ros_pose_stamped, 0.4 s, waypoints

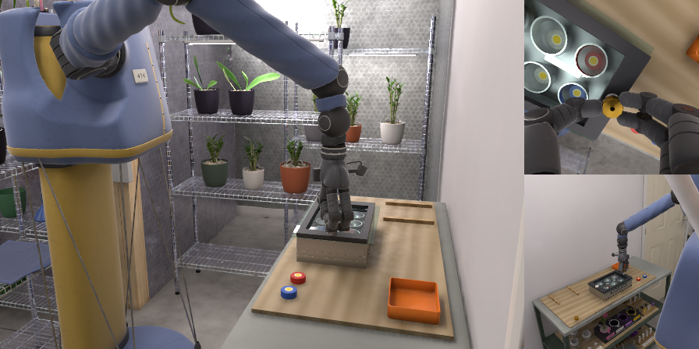R 784 -354 108, 0 -1 -100, 39 -92 1, 19, tips 0 -23 159, 15 19 159, -15 19 159. Base. Camera 870 -1510 551, -21 94 -26, 98 22 -1
pose: {position: {x: 0.7844, y: -0.3544, z: 0.1083}, orientation: {x: 0.980, y: 0.199, z: -0.001, w: 0.007}}
gripper: {position: 0.0194}
thumb: {thumb_x: 0.0000, thumb_y: -0.0231, thumb_z: 0.1586}
index: {index_x: 0.0152, index_y: 0.0191, index_z: 0.1590}
middle: {middle_x: -0.0152, middle_y: 0.0186, middle_z: 0.1592}
base: {forward: 0.0000, left: 0.0000, turn_left: 0.000}

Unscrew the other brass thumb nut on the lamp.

pose: {position: {x: 0.7855, y: -0.3544, z: 0.1076}, orientation: {x: 1.000, y: 0.009, z: -0.003, w: 0.006}}
gripper: {position: 0.0327}
thumb: {thumb_x: 0.0000, thumb_y: -0.0289, thumb_z: 0.1586}
index: {index_x: 0.0152, index_y: 0.0264, index_z: 0.1599}
middle: {middle_x: -0.0152, middle_y: 0.0265, middle_z: 0.1591}
base: {forward: 0.0000, left: 0.0002, turn_left: 0.000}
